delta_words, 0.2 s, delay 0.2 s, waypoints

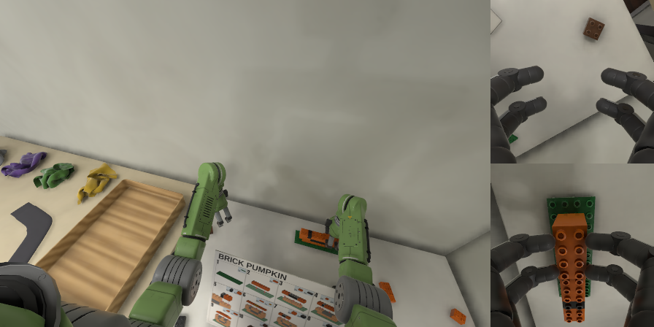R 375 821 387, 1 100 1, -30 2 -95, 26, tips 18 -23 129, 18 20 128, -18 20 128, -18 -22 129. L -111 722 446, 0 100 0, -54 0 84, 55, tips 18 35 135, 18 -36 135, -18 -35 135, -18 35 135. Base. Camera 1623, 0 69 73, 100 0 0

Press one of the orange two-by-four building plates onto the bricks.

R down 2 tipaway 0 open 4t500497500i500502500m500502500r500498500 L right 1 away 1 tipaway 0 open 1t501500499i500500500m500501499r500500500 B500500500
